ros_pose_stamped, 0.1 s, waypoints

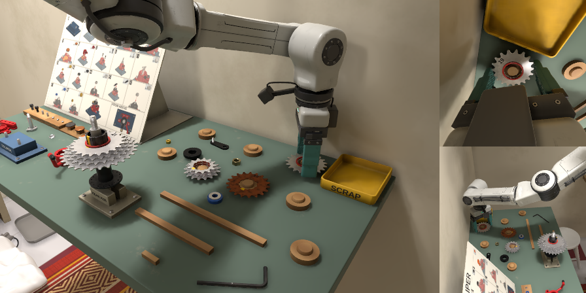R 917 10 20, 0 0 -100, -77 -64 0, 78. Base. Camera 363 -317 395, 60 63 -48, 71 -70 -2
pose: {position: {x: 0.9166, y: 0.0095, z: 0.0202}, orientation: {x: 0.905, y: -0.424, z: 0.000, w: 0.002}}
gripper: {position: 0.0784}
base: {forward: 0.0000, left: 0.0000, turn_left: 0.000}

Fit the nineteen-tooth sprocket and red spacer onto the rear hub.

pose: {position: {x: 0.9148, y: 0.0108, z: 0.0436}, orientation: {x: 0.908, y: -0.419, z: 0.000, w: 0.000}}
gripper: {position: 0.0687}
base: {forward: 0.0000, left: 0.0001, turn_left: 0.000}
